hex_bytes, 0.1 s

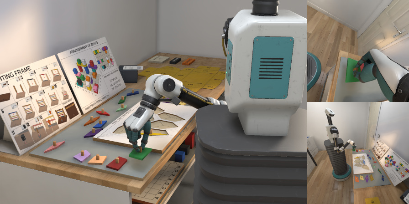R -45 621 1243, 0 100 0, -70 0 -72, 1, tips 15 35 124, 16 58 125, 7 45 63, -10 42 56, -22 42 51. Base. Camera 1567, 0 34 94, 100 0 0

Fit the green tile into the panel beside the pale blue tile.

7FA7FF802800800800FFF8008008008008008008008008008008008008008008007B1799823
